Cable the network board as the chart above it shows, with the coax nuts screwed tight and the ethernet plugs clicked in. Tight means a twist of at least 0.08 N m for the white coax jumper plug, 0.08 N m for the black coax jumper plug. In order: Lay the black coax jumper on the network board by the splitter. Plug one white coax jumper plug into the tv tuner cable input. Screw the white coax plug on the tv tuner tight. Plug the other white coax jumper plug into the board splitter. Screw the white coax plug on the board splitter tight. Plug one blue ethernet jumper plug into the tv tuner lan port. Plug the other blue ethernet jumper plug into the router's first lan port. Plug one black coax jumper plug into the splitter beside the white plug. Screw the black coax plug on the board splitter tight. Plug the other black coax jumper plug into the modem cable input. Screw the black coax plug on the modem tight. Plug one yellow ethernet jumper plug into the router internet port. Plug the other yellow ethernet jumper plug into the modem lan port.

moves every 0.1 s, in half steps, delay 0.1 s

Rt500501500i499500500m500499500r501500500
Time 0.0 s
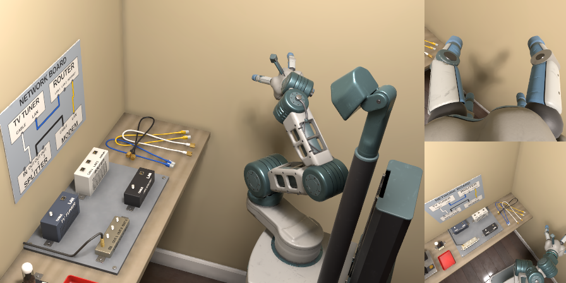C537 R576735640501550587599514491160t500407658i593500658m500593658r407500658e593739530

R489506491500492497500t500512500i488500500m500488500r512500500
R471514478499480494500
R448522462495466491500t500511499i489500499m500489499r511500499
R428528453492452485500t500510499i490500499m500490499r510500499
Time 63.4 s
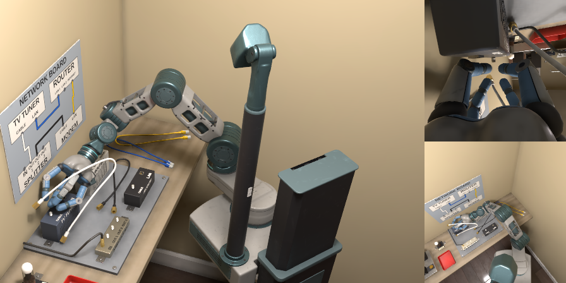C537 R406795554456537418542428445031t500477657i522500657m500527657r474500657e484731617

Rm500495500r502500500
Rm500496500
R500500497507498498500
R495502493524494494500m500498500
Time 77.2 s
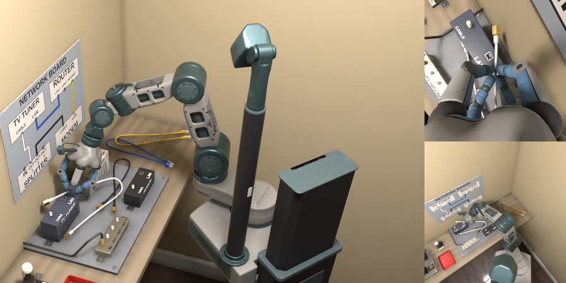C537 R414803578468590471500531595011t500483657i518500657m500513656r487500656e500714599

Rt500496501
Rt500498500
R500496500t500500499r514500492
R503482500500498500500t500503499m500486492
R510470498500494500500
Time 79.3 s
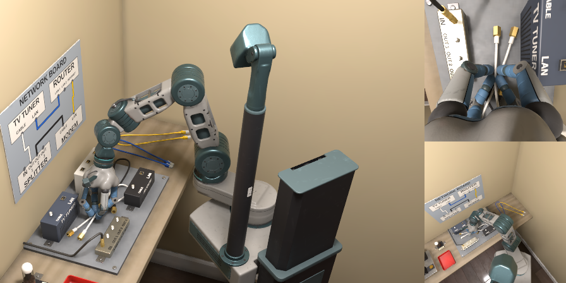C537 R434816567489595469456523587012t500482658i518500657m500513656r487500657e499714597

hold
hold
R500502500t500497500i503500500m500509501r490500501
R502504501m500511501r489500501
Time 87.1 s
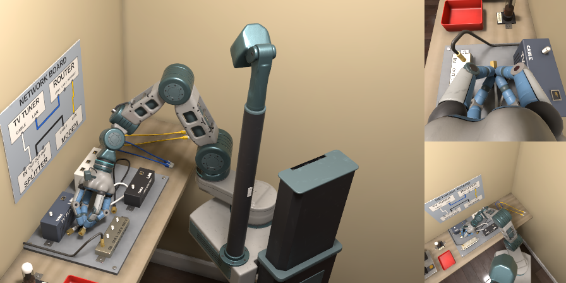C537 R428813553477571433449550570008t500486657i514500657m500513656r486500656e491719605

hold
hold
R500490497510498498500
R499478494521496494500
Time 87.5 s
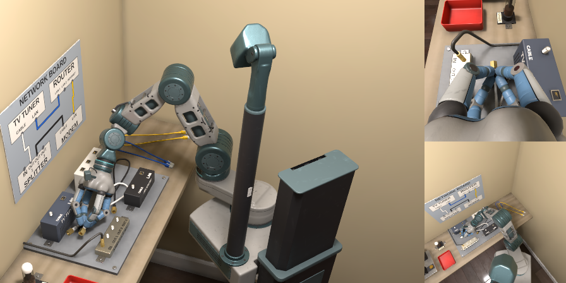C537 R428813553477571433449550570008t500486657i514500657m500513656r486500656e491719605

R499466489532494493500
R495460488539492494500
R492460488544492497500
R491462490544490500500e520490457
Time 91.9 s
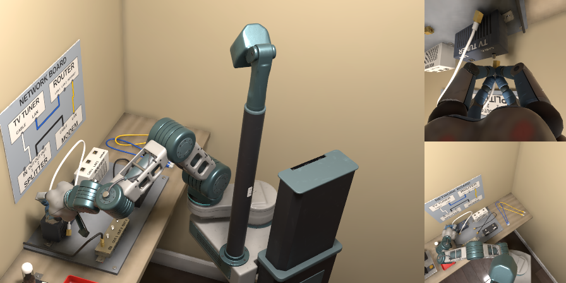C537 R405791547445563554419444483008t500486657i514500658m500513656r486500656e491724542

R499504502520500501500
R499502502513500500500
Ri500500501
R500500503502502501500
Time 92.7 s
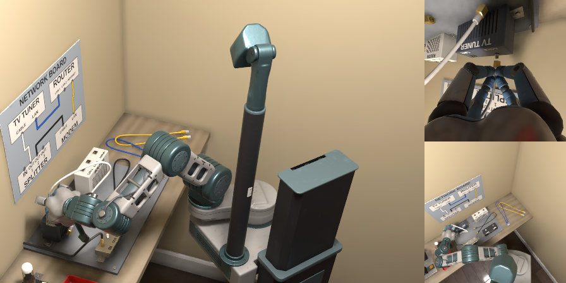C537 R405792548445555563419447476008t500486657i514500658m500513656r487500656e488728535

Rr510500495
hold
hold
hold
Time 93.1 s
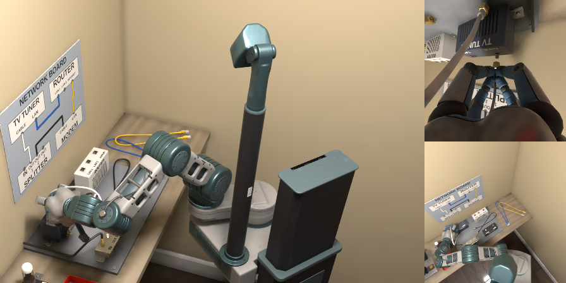C537 R405792548445555563419447476008t500486657i514500658m500514656r487500656e488728535

hold
hold
hold
R500500500498500499500
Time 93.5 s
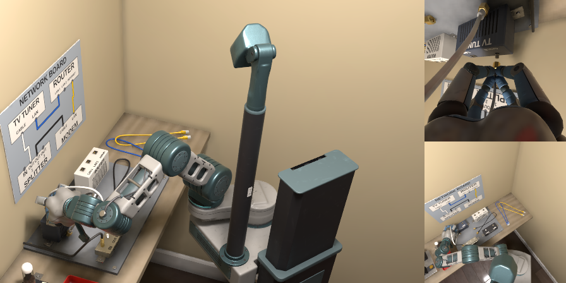C537 R405792548445555563419447476008t500486657i514500658m500514656r487500656e488728535

R500498500494500495500
R503498500489500491500
R503498500488500490500
R501496498488500490500
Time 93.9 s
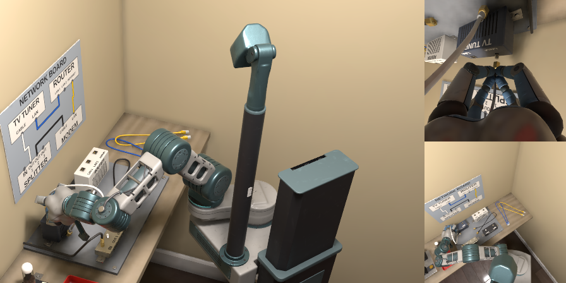C537 R405792548447559561417449478008t500486657i514500658m500514656r487500656e489727537

hold
R502498501497500497500
R502500501
hold
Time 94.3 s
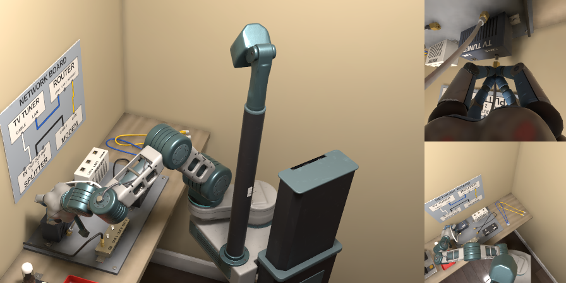C537 R406792548450565557415451481008t500486657i514500658m500514656r487500656e489726539

R500500500
hold
hold
hold
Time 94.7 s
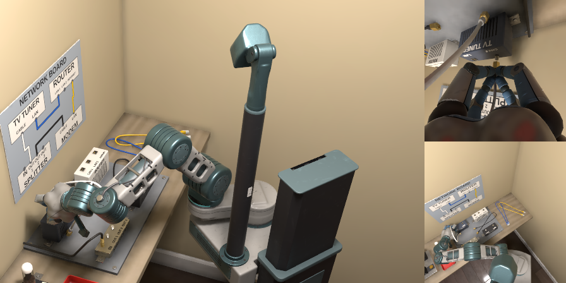C537 R406792548450565557415451481008t500486657i514500658m500514656r487500656e489725539

hold
hold
hold
hold
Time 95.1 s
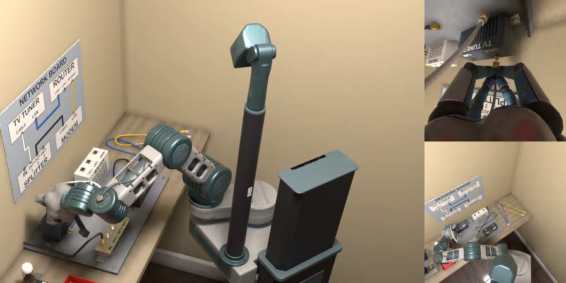C537 R406792548450565557415451481008t500486657i514500658m500514656r487500656e489725539

R500498500495500493500
R500496500491500490500
R499496502486500488500
R500496500486500488500
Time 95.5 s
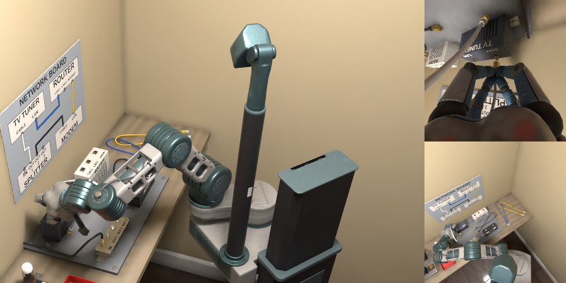C537 R406792547452569555413454482008t500486657i514500658m500514656r487500656e488725540

R500494500488500490500
R500494500489500491500
R500496500494500492500
hold
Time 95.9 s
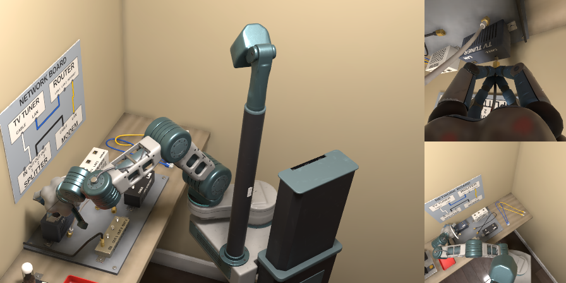C537 R406791547457576549410459486008t500486657i514500658m500514656r487500656e488724544

R500500500498500499500
hold
hold
hold
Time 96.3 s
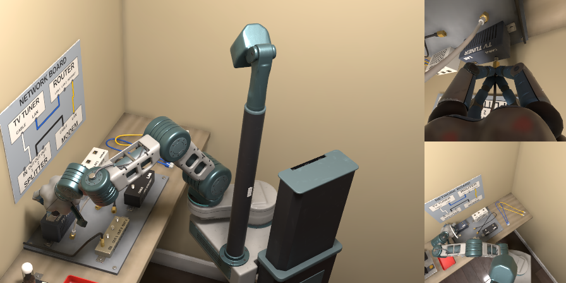C537 R406791547460578547409461487008t500486657i514500658m500514656r487500656e488724544

hold
hold
hold
hold
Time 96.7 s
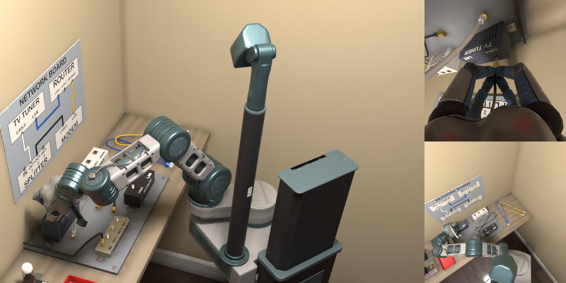C537 R406791547460579547409461487008t500486657i514500658m500514656r487500656e488724544

hold
hold
hold
hold
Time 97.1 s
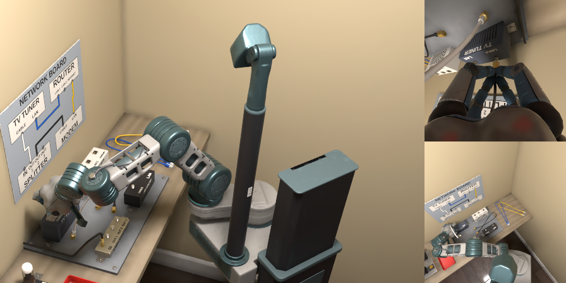C537 R406791547460579547409461487008t500486657i514500658m500514656r487500656e488724544

hold
hold
hold
hold
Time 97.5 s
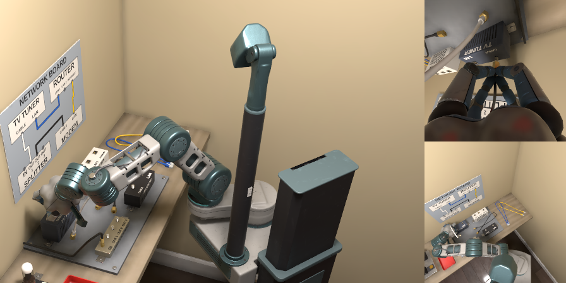C537 R406791547460579547409461487008t500486657i514500658m500514656r487500656e488724544

hold
hold
hold
hold
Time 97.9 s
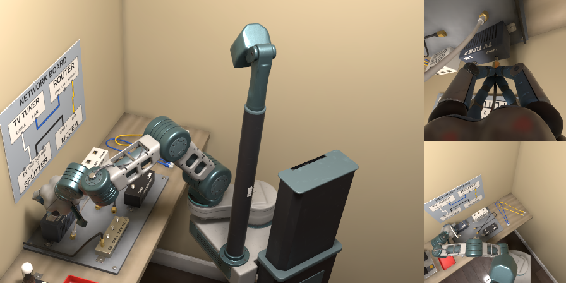C537 R406791547460579547409461487008t500486657i514500658m500514656r487500656e488724544

hold
hold
hold
hold
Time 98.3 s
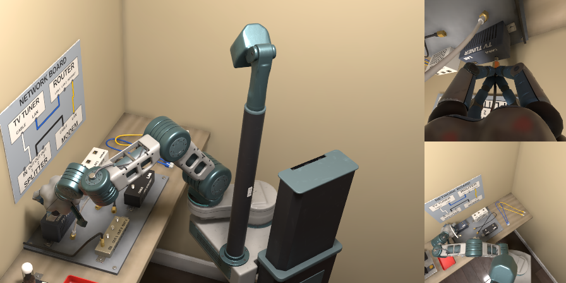C537 R406791547460579547409461487008t500486657i514500658m500514656r487500656e488724544

hold
hold
hold
hold
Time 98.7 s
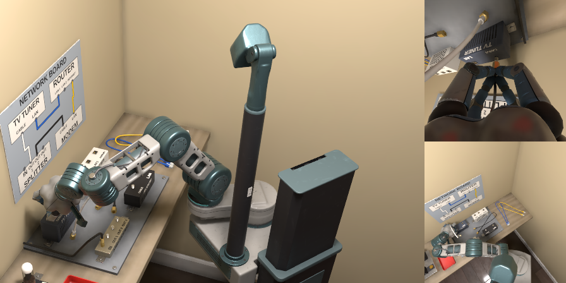C537 R406791547460579547409461487008t500486657i514500658m500514656r487500656e488724544

hold
hold
hold
hold
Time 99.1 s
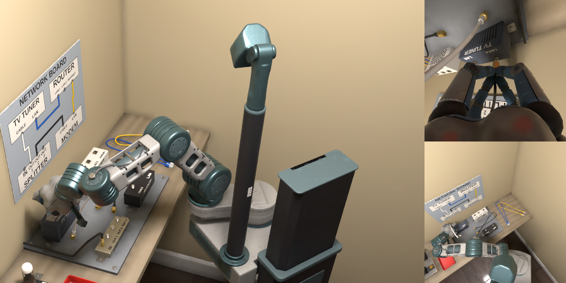C537 R406791547460579547409461487008t500486657i514500658m500514656r487500656e488724544

hold
R500504500
R500508500503500500500
R500508500
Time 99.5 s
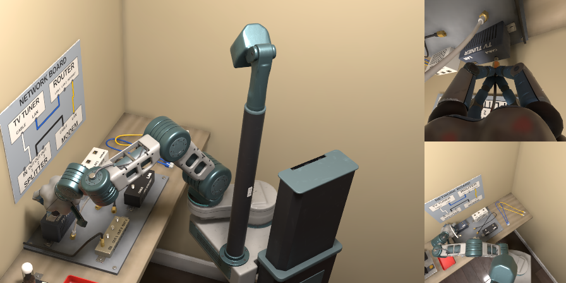C537 R406791547460579547409461487008t500486657i514500658m500514656r487500656e488724544

R501506498
R502504501
R500502500
R500502500
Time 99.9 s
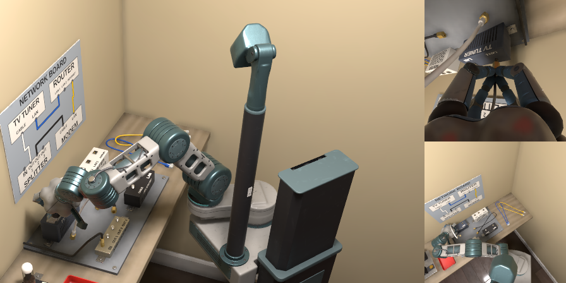C537 R406793547460578548409461487008t500486657i514500658m500514656r487500656e487724544

hold
hold
Rt500493500i507500500m500508502r492500502
R500500500t500491500i509500499m500512502r488500502
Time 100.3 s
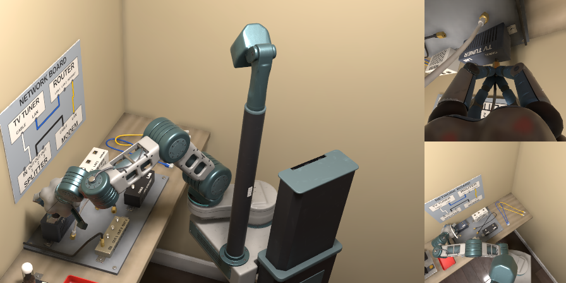C537 R406793547459578548409461486008t500486657i514500658m500514656r487500656e487724544

Rm500513502r486500502
Rm500507501r487500502
Ri502500500m500501500r497500500
Rm500498499r502500499
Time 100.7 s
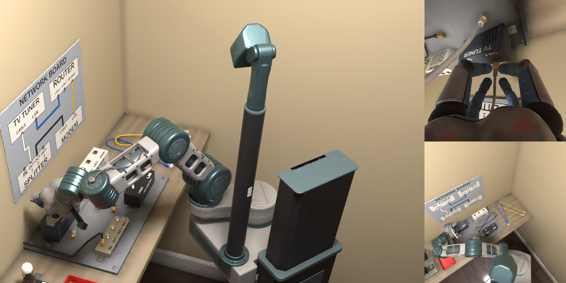C537 R406793547460578548409461486029t500478657i522500657m500526658r474500658e487724544

R497506503497496500500r504500499
R496512507494490501500m500498500r503500500
R495516512492472501500
R498520512490458499500
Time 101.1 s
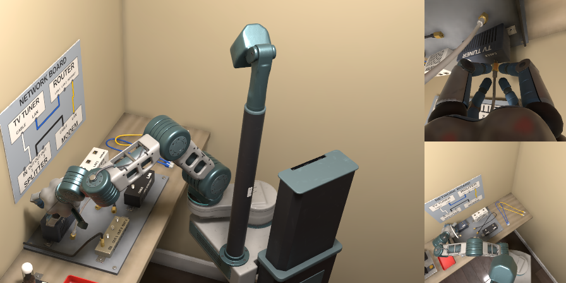C537 R405794548458579545409461484028t500477657i523500657m500524657r476500657e488723546

R499518510490468499500
R498514506492488501500
R497508500494498501500
hold
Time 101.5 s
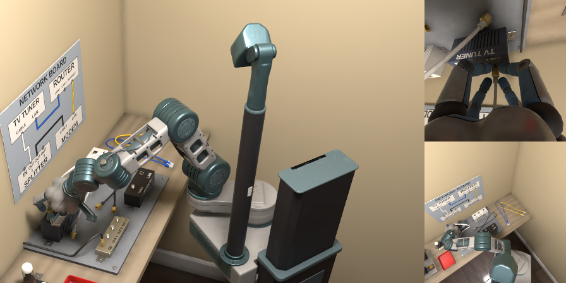C537 R404798549450581531414459469027t500477657i523500657m500523658r477500657e492718559

hold
hold
hold
hold
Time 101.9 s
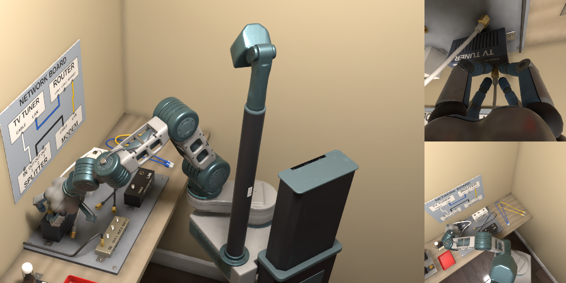C537 R404798549450581530414458469027t500477657i523500657m500523658r477500657e492718559

hold
Rt500505500i495500500m500494500r505500500
R500500500500504500500i491500500
R500500500500508500500t500505500i496500500m500494500r505500500
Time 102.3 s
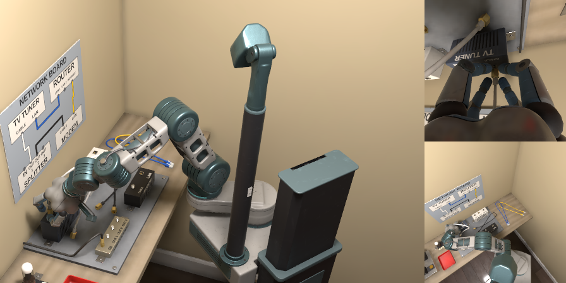C537 R404798549450581530414458469025t500478657i522500657m500522658r477500658e492718559

R498500499500510500500t500505500i501500500m500494500r505500500
R497500500500520500500t500501500i498500499m500498499r501500499
R497500500500532500500t500505497i489500495m500491495r509500495
R497500497502544501500t500509494i482500491m500484491r514500492
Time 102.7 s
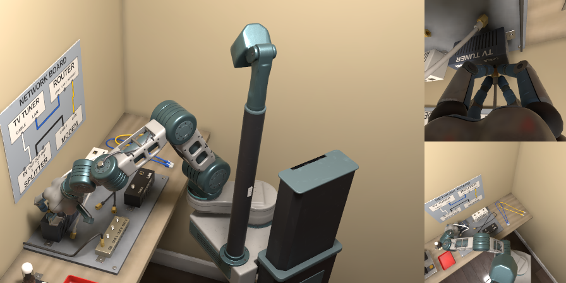C537 R404798549453581534412459477015t500483658i519500658m500517659r482500658e490720556

R495500496502554501500t500510494i482500491m500483491r516500492
R495498496502558501500t500510495i482500491m500483491r516500492
R497498497502552501500i483500492m500485492r514500493
R498500499502532501500t500511494i481500490m500483490r516500491
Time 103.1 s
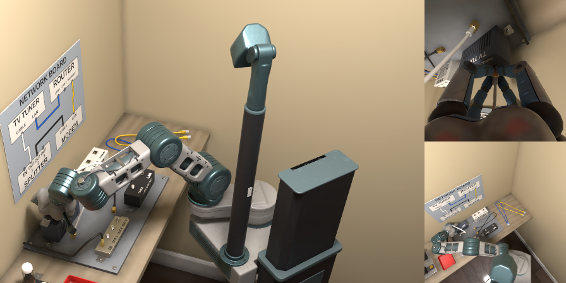C537 R404798549466581548409459506013t500484656i517500657m500515657r484500656e481730541

Rt500512493i479500488m500480488r519500489
Rt500514493i477500487m500478487r521500488
R502498501500500500500
hold
